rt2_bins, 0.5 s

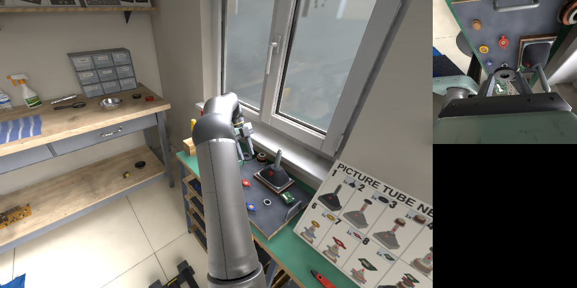R 438 -388 180, -53 0 -85, 0 -100 0, 47. Camera 3 97 681, 65 -50 -57, -61 -80 0

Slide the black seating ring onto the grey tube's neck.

0 84 59 174 128 128 128 176
